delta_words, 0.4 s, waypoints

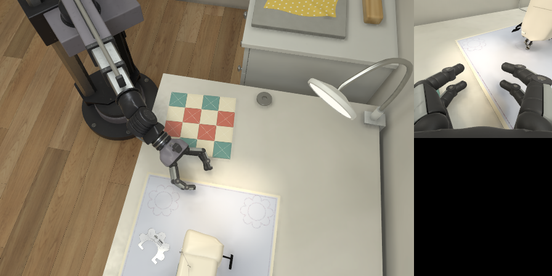R -35 1006 334, 70 43 -57, -63 -1 -78, 64, tips 18 -40 141, 18 40 141, -18 40 141, -18 -40 141. Camera 1060, -1 91 42, 100 1 0

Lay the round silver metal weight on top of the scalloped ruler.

R right 82 up 1 away 121 ccw 5 open 1t500500500i500500500m500500500r500500500
